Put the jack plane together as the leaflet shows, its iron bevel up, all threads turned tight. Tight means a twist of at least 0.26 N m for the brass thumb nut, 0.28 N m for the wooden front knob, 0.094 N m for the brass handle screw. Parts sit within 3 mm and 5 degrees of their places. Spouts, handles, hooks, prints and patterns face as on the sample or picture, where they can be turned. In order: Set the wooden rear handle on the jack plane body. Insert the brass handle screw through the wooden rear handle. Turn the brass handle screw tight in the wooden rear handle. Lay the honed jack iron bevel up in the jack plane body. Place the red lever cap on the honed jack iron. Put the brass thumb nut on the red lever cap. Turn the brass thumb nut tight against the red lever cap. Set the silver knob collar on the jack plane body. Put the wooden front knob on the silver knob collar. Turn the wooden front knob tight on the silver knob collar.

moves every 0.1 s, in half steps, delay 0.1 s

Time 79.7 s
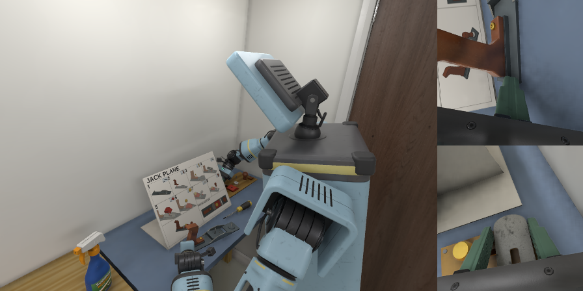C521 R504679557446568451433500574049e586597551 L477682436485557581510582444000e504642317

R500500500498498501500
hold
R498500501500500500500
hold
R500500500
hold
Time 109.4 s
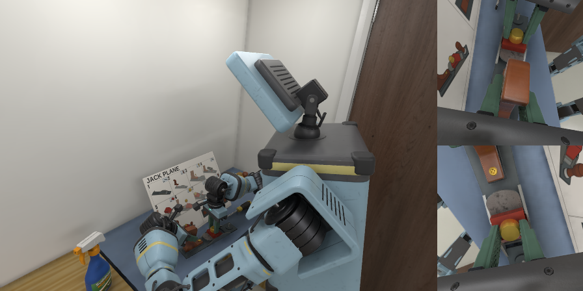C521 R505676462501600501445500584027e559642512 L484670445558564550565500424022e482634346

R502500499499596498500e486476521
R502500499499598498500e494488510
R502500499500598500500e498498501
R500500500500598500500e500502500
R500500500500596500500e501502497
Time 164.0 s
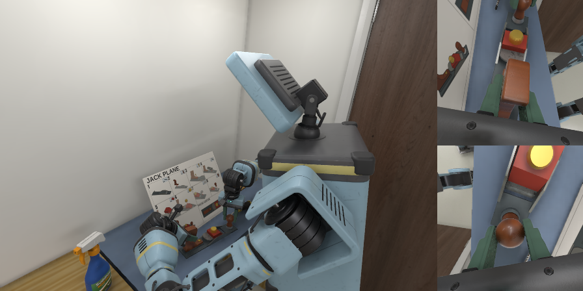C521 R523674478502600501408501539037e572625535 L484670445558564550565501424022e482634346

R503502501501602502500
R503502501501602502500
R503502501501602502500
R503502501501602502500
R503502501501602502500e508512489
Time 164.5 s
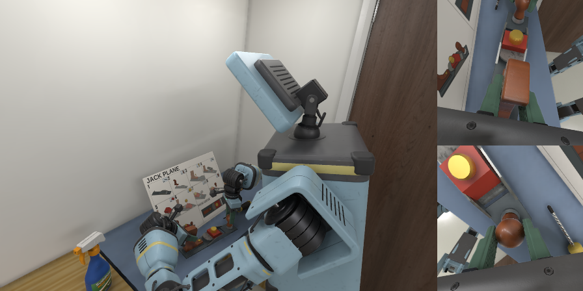C521 R523674478501600501479499598037e576633530 L484670445558564550564501424022e482634346

R503502501503602501500e500500500
R503502501503602501500e501502497
R502504499501602502500e501502497
R502502499501602502500e503504496
R504502498500602500500e501504497
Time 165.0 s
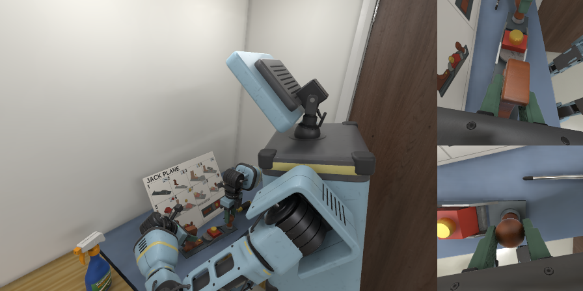C521 R523674478500600502569498572037e577635529 L484670445558564550564501424022e482634346

R504502498500600500500e498498501
R502502499500600500500e502506495
R501502497501602502500
R501502497501594502500
R501502497498558501500
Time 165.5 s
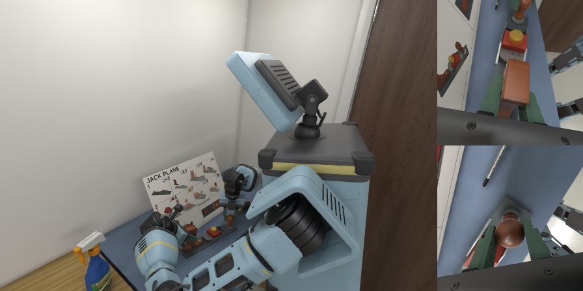C521 R524674478501600502599499485037e578637527 L484670445559564550564500423022e482634346

R499502498498520501500
hold
hold
R500502500501500502510
R500502500501492502500e498490510
R500502500498452501500e484464535
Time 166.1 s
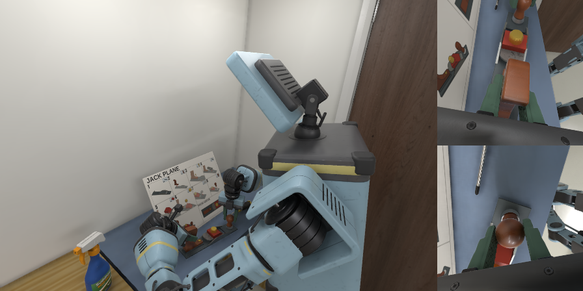C521 R524674478501600502595499468038e579640524 L484670444559564550564501423022e482634346

R498498501499412498500e470438551
R501498502499394498500
R500498500499392498500e481456528
R502502499499392498500
R500500500499392498500
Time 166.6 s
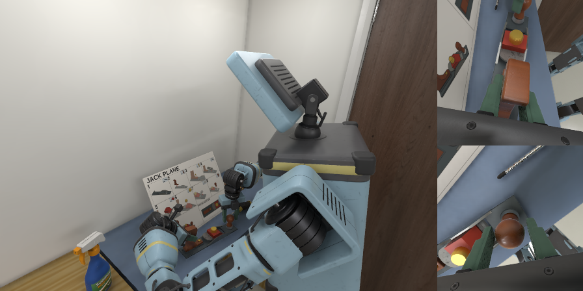C521 R524674478501600502590498543047e574628534 L484670445559564550564501423022e482634346

R502500499499390498500
R500500500499390498500
R500498500499392498500
R500498500499392498500
R500500500500390500500
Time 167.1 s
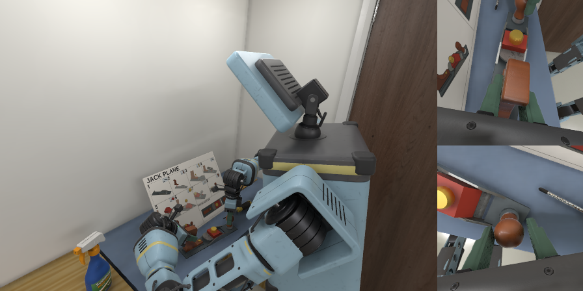C521 R524674478501600502509498600047e570620538 L484670445559564550564501423022e482634346

R500500500499390498500
R502500499499392498500e483472511
R500500500499392498500
R500500500499392498500
R500498500499390498500
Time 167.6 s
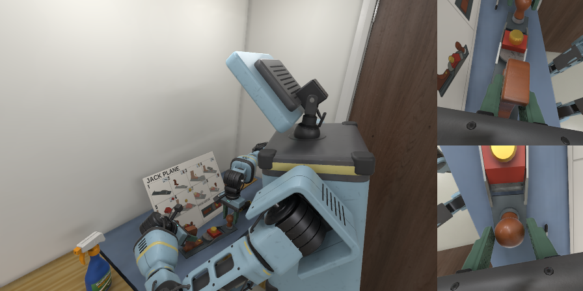C521 R524674478501600502418500558047e565613540 L484670445559564550564501423022e482634346

R500500500499390498500
R501500502499392498500
R500500500499392498500
R502500499500390500500e483472502
R502500499502390499500
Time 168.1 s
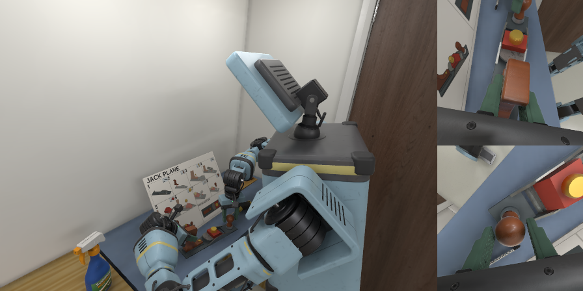C521 R523674478501600501409502459047e562607542 L484670445559564550564501423022e482634346

R500498500501390497500
R500500500499392498500
R500500500499392498500
R500500500501390497500
R500500500501390497500
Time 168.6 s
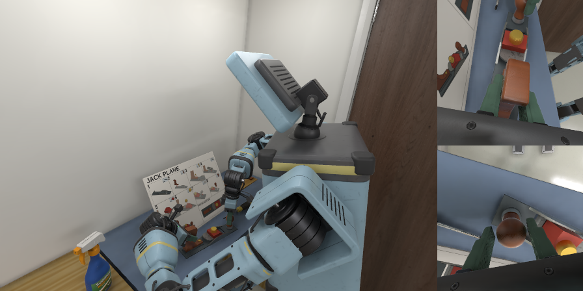C521 R524674478501600502490502401047e558600542 L484670445559564550564501423022e482634346

R500500500499392498500
R500500500499398498500e484472499
R502500499501438497500
R502498499500480500500
R500500500500496500500
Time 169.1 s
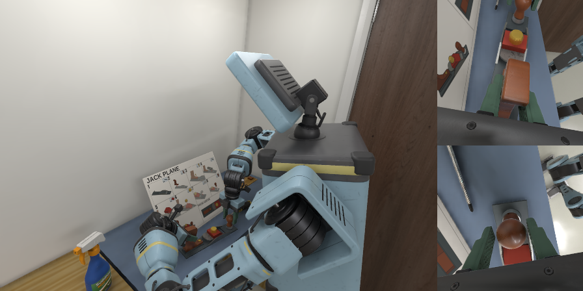C521 R523674478501600502571501430047e554594542 L484670445559564550564501424022e482634346

R501500502
hold
hold
hold
R501498497500502500497
R500498496500508500500
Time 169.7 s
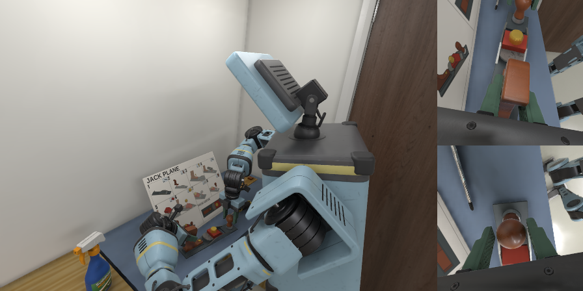C521 R523674478501600502572501431046e554594542 L484670445559564550564501424022e482634346

R499498498500546500497
R500500500501586502500
R500502500499604503497
R502502499499608503500
R500502500501608502497
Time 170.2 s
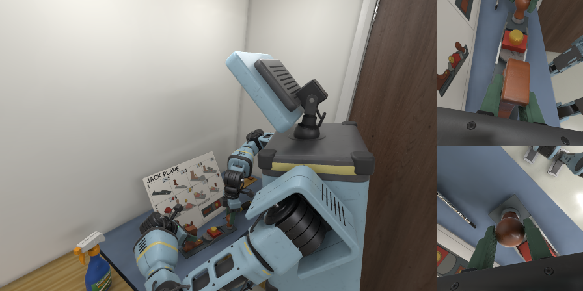C521 R523674477501600501516501401038e556598542 L484670445558564550564501424022e482634346

R500502500501608502500e512520498
R500502500501608502500
R500502500501608502500
R500502500499606503500
R500502500499608503500
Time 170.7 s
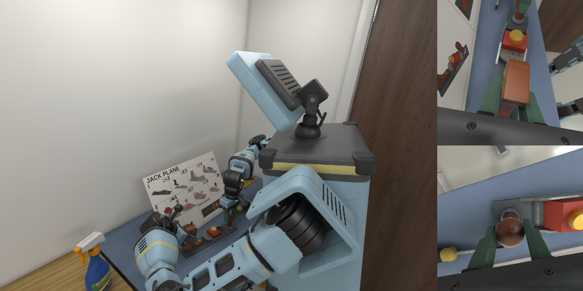C521 R523674478502600502424502435038e560604542 L484670445558564550564501424022e482634346

R500502500501608502500e510522497
R500502500502608504500
R500502500502608504500
R500502500499606503500
R500502500500608504500
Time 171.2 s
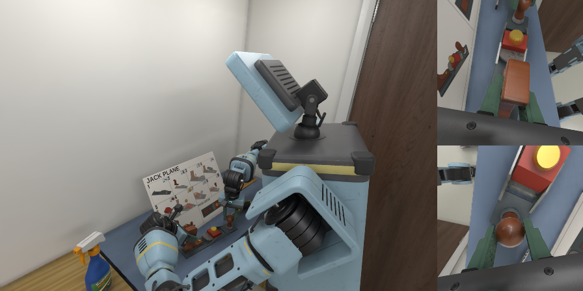C521 R524674478502600502405501532038e564611541 L484670445558564550564501424022e482634346

R500502500502608504500e512520494
R500502500501606502500
R500502500501608502500
R500502500502608504500
R500502500502608504500
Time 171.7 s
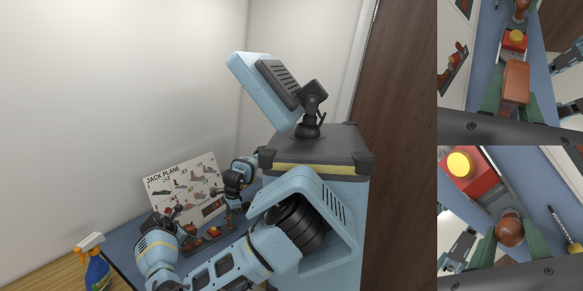C521 R524674478502600501479499598038e568618539 L484670445558564550564501424022e482634346

R500502500501608502500
R500502500501606502500e510522488
R500502500501606502500
R500502500501608502500
R500502500501608502500
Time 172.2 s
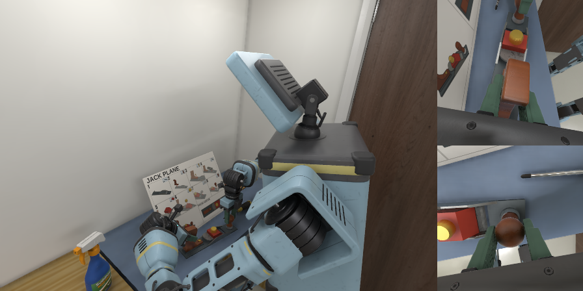C521 R524674478501600501572498569038e572625536 L484670445558564550564501424022e482634346

R500502500501608502500
R500502500501608502500
R500502500501600502500
R500502500501562502500e509514491
R500502500501522502500
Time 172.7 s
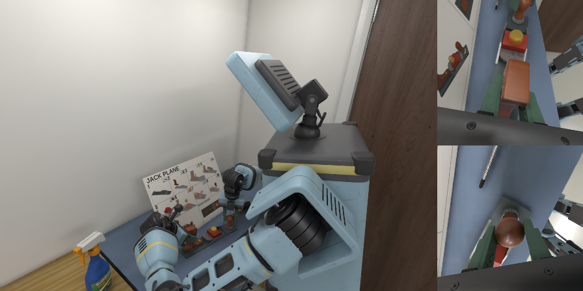C521 R524674478502600502598498480038e576633530 L484670445558564550564501424022e482634346

hold
hold
R501500502501498502508
R501500502501490502500
R501500502498452501500
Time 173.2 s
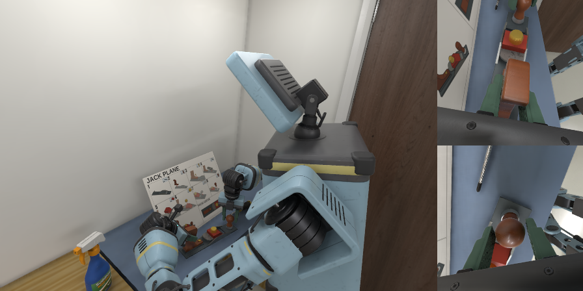C521 R524674478502600502597499477046e576634530 L484670445558564550564501424022e482634346

R500500500500412500500
R500500500500394500500
R500498500499392498500
R500498500499390498500
R500500500499392498500
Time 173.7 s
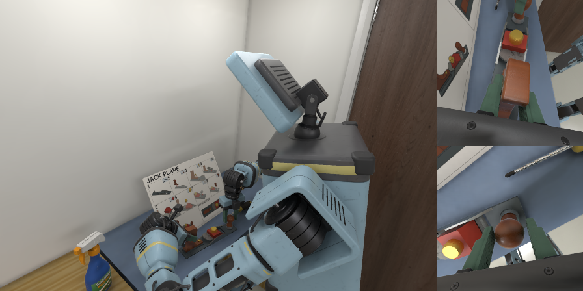C521 R524674478501600502581498559046e573627534 L484670445558564550564501424022e482634346

R500500500499392498500
R500500500500390500500
R500500500500390500500
R500500500499392498500e481470512
R500500500501392497500
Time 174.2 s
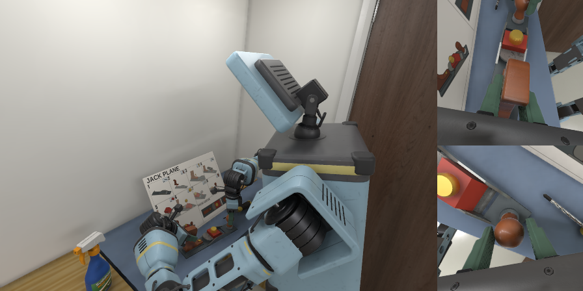C521 R524674478501600502490498599046e570620538 L484670445558564550564501424022e482634346

R500498500501392497500
R502498499499392498500
R500500500499390498500
R500500500499390498500
R500500500499390498500
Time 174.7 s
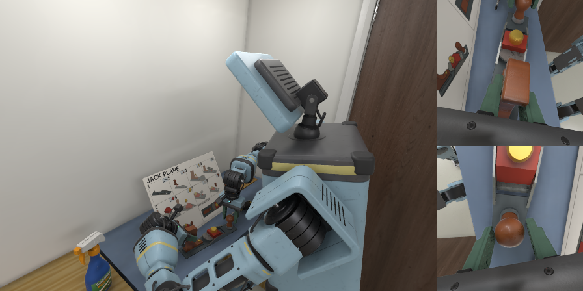C521 R523674478501600502409500541046e565613540 L484670445558564550564501424022e482634346

R502500499499392498500e485470506
R503500501499392498500
R500498500501392497500
R500500500501390497500
R500500500499390498500
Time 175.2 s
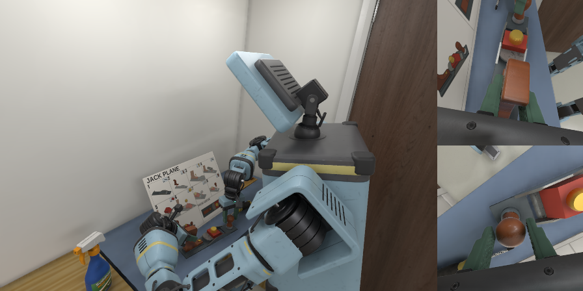C521 R523674478501600502418502443046e561606542 L484670445558564550564501424022e482634346

R500500500499392498500
R500500500499392498500
R500500500501390497500
R502500499501390497500
R502500499499390498500e482470500
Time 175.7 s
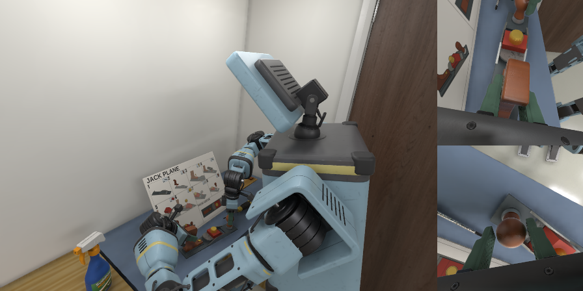C521 R523674478501600502508502400046e558600542 L484670445558564550564501424022e482634346

R500498500499390498500
R500498500501400497500
R502500499499438498500
R500500500500478500500
hold
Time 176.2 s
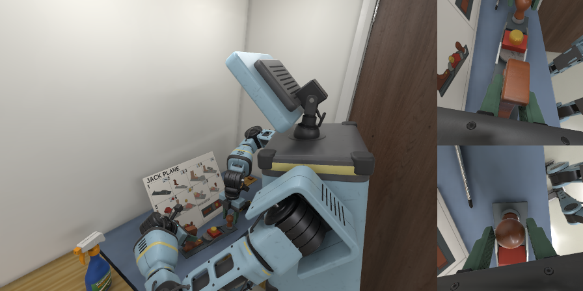C521 R524674477501600502578500437046e554594542 L484670445558564550564501424022e482634346

hold
R502498499500502500497
R501498497500508500500
R499498498500546500497
R500500500499588503500
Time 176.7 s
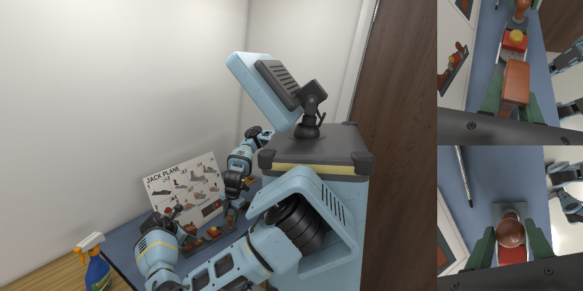C521 R523674477501600502573501432040e554594542 L484670445558564550564501424022e482634346

R501502502499606503497
R500502500501610502500
R500502500501610502500e512520498
R500502500499608503500
R500504500499608503500
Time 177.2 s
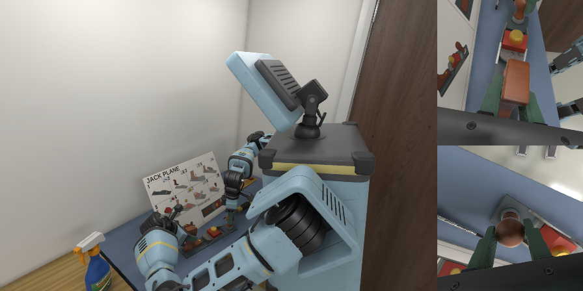C521 R523674477501600502481502402038e558600542 L484670445558564550565501424022e482634346

R500504500501610502500 L500498500
R500502500501610502500
R500502500499608503500e512522498
R500502500499608503500
R500502500499610503500
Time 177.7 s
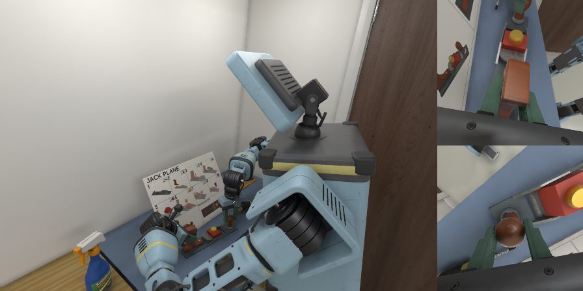C521 R523674478501600502406502466038e561607541 L484670445558564550565501424022e482634346

R500502500499610503500
R500502500501610502500
R500502500501608502500e511520494
R500502500502608504500
R500502500502610504500
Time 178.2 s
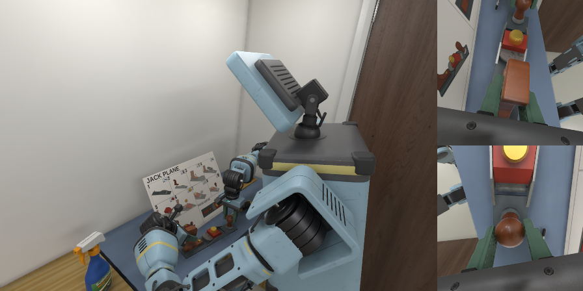C521 R523674478502600502423500564038e565613540 L484670445558564550565501424022e482634346

R500502500500610504500
R500502500499610503500
R500502500501610502500
R500502500501608502500e511522490
R500502500501608502500
